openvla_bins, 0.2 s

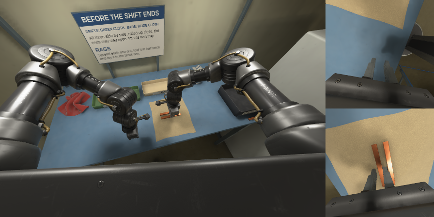R 57 40 732, 0 54 84, -24 -82 52, 19. L -152 143 618, 0 54 84, 24 82 -52, 25. Base. Head -3 57. Camera 671, 0 -54 -84

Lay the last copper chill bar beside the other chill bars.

128 125 123 128 128 128 43 128 128 128 128 128 128 57 128 128 128 128 128
